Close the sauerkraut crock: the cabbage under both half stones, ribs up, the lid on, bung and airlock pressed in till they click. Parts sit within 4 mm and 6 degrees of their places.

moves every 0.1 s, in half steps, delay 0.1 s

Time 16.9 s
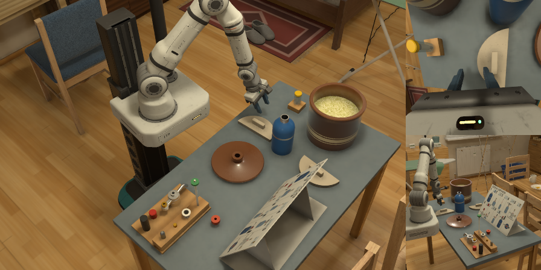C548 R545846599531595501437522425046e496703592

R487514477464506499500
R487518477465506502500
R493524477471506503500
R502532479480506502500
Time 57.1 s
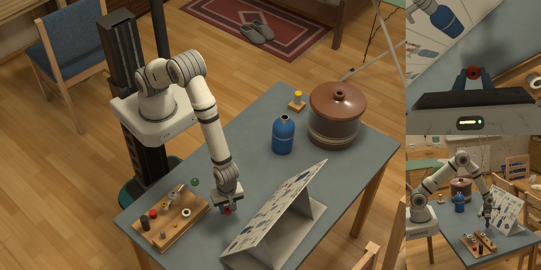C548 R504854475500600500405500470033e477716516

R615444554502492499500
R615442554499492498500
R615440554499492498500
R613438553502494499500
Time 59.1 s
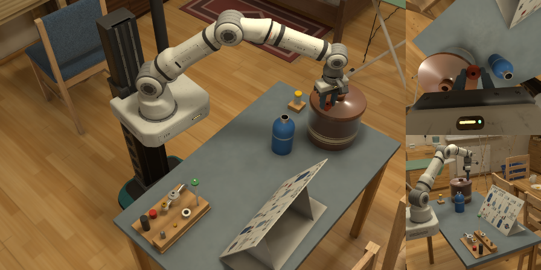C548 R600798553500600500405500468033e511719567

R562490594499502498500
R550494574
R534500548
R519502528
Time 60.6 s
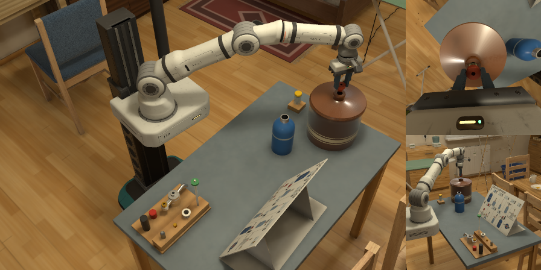C548 R616799576499600500405499470033e524737577

R500522500
R500522500
R500518500
R500512500
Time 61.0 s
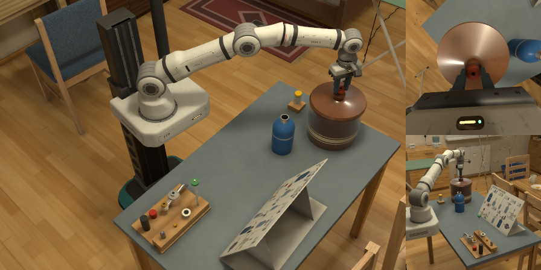C548 R617803575499600499405499470033e524739577

hold
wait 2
R498500501
hold
hold
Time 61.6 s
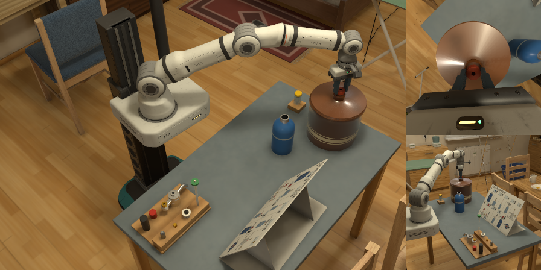C548 R616804575499600499405499470033e524739577

hold
R500504500500488500500
R500508500500474500500
R500508500500466500500
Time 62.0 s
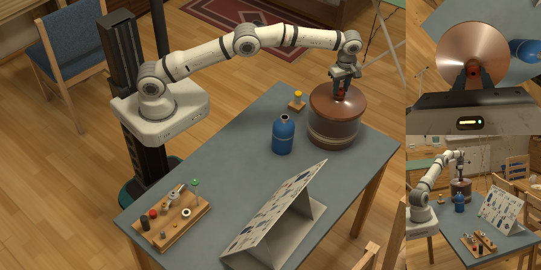C548 R616805575499600499405499468033e524739577

R500504500500464500500
R500502500500464500500
R500500500500464500500
R500500500500466500500
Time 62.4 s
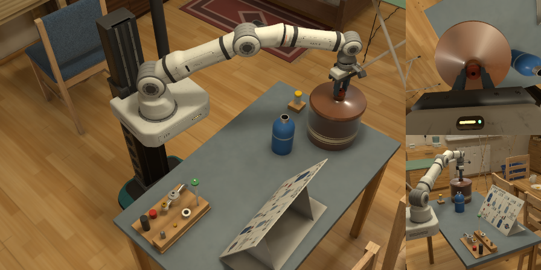C548 R616806575499600499416499446033e524739577

R500500500500468500500
R500500500500474500500
R500502500501482502500
R500502500500488500500
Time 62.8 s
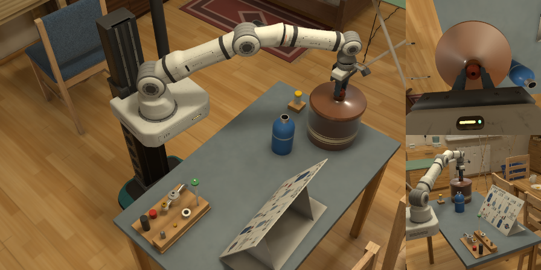C548 R616806575499600499430499429032e524739577

R498502501500490500500
R500502500500490500500
R500502500501488502500
R500502500500480500500
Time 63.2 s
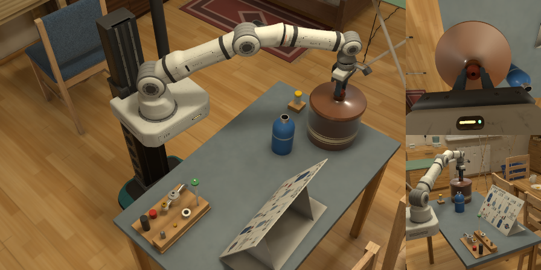C548 R616806575500600499436499423031e524738577

R500502500500470500500
R498502501500466500500
R500502500501466502500
R500502500500474500500
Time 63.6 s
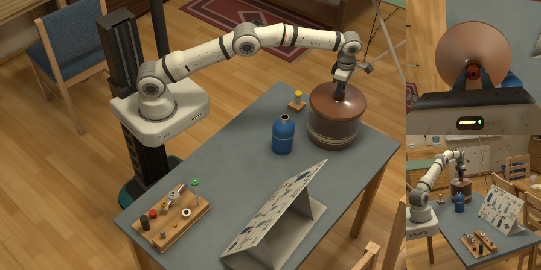C548 R616806575500600499451499413031e524738577

R500502500500482500500
R500500500500506500500
hold
hold
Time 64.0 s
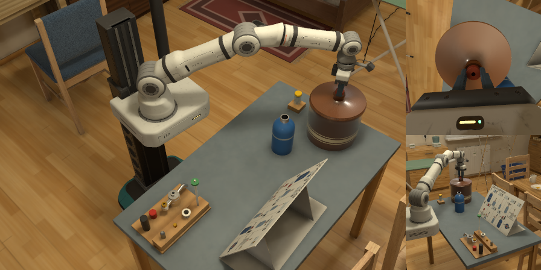C548 R616806575500600499461499408031e524738577

hold
hold
R500506500500500500500
R499512503
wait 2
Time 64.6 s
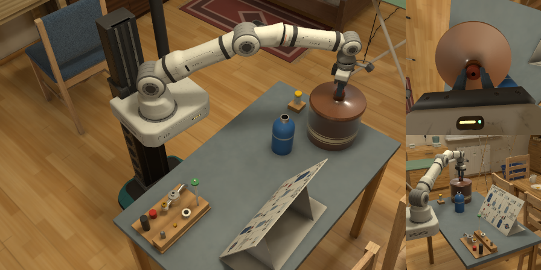C548 R616806575500600499458499409031e524738577

R499508503501492502500
R499504503501484502500
R499500503501480502500
R499496503500480500500
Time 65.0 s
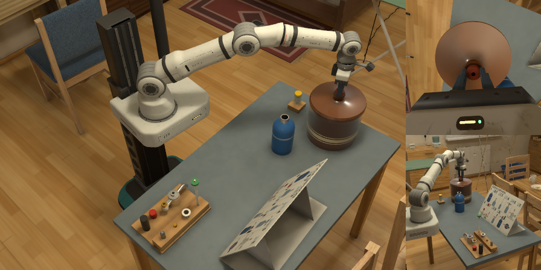C548 R616806575500600499464499407031e524738577

hold
R499496503500494500500
hold
hold
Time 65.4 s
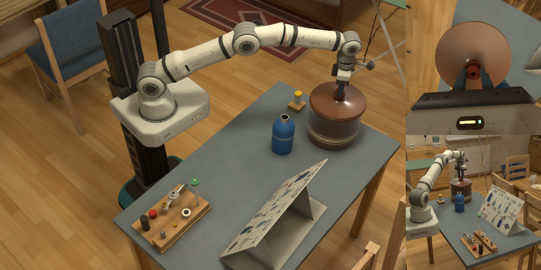C548 R616806575500600499471499404031e524738578

hold
R500498500500508500500
R500500500500514500500
hold
R500500500502504499520
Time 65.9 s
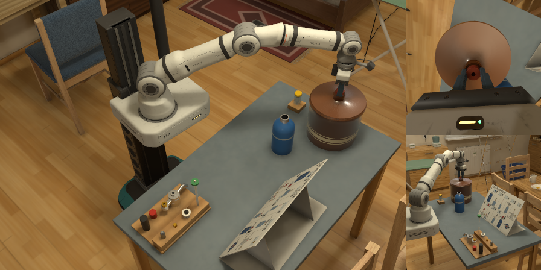C548 R616806575500600499465499406031e524738578

hold
hold
hold
hold
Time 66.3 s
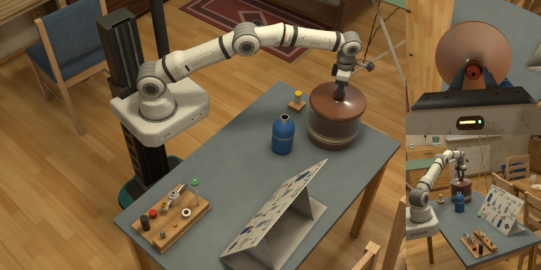C548 R617806575500600500465500406048e524738577

hold
R500496500
R500484500
R499474503
R494472506
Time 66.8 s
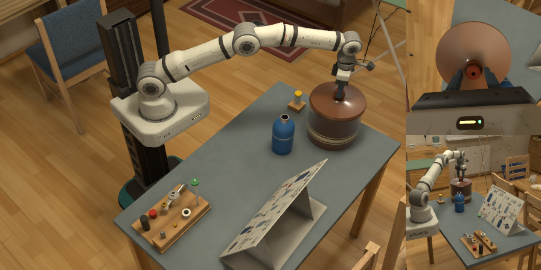C548 R617805575500600500465500406051e524738577

R484480515498500501510
R463488537
R444494557497500503500
R431498569494494500500
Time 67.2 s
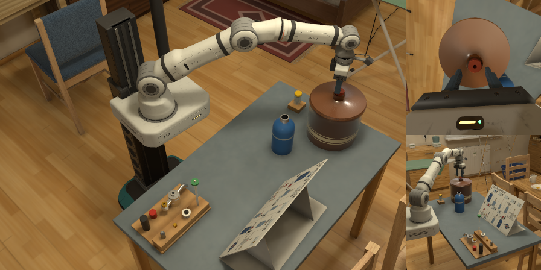C548 R613801579500600499465499406060e521732579

R432504571492488494500
R433510575492480488500
R434516579493474483500
R436528583493470477500
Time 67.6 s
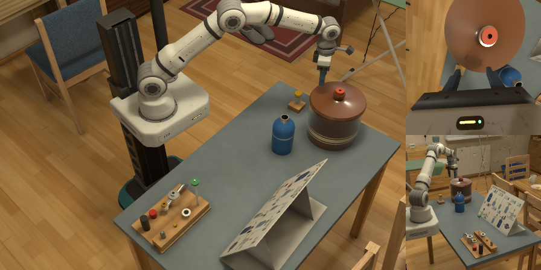C548 R600801593504600494472496404061e509716587

R440542583496468472500
R447560573499468469500
R454576560503470468500
R457594551504478472500
